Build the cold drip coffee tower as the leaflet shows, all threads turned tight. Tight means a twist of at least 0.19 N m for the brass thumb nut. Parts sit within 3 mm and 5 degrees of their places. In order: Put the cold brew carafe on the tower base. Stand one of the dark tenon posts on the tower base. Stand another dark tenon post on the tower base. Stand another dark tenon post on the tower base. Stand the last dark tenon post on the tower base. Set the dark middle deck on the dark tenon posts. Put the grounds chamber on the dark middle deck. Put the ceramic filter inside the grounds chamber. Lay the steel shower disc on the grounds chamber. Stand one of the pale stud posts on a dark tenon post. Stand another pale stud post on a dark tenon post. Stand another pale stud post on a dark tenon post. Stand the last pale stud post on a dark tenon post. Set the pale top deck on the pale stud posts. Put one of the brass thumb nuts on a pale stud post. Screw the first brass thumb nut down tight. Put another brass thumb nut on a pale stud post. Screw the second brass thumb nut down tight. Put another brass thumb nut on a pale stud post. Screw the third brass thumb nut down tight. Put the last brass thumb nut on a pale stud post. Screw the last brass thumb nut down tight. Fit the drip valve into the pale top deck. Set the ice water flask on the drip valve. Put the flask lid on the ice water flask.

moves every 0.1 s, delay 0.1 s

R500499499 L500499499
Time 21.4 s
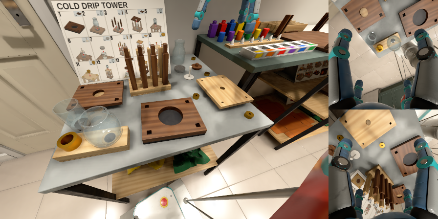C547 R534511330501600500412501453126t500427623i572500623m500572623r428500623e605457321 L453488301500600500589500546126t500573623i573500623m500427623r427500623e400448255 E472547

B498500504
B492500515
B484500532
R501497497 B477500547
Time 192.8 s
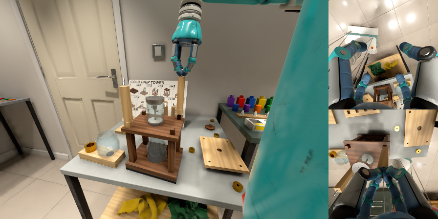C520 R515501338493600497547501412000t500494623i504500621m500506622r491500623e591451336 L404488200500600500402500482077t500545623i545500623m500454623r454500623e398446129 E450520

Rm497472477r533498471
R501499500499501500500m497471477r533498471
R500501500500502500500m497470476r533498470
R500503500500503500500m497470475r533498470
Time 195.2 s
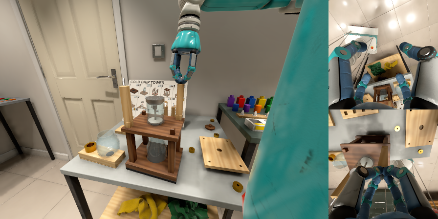C520 R515507338493600497544500410006t500491623i507500621m500510623r488500623e591452336 L404488200500600500402500482077t500545623i545500623m500454623r454500623e398446129 E450520

Rt500495500i507500501r497500500
Ri504500501
R500498500t500499501
R501490500
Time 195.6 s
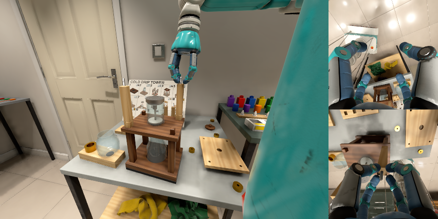C520 R515507338493600497544500410019t500484623i515500622m500516623r483500623e591452336 L404488200500600500402500482077t500545623i545500623m500454623r454500623e398446129 E450520

R501481503
R498478514i501500500
R495480527501499499500
R491485540501497498500
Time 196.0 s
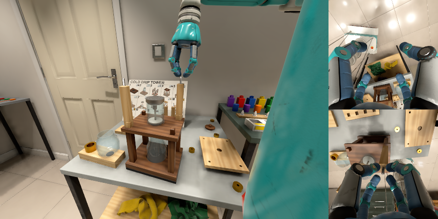C520 R515501341493600497544501410020t500484623i516500623m500517623r483500623e590452336 L404488200500600500402500482077t500545623i545500623m500454623r454500623e398446129 E450520

R488487549501496498500
R487488554501497498500e472508516
R487489555502497498500
R487489555502496498500
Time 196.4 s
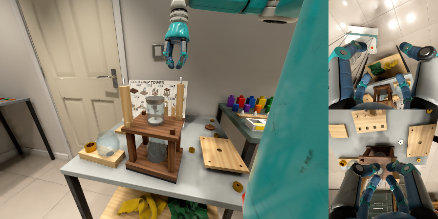C520 R510495361496600498548500412020t500484623i517500623m500517623r483500623e581455343 L404488200500600500402500482077t500545623i545500623m500454623r454500623e398446129 E450520

R487493555502496497500
R489510548
R491529537502498499500
R496544521502499499500
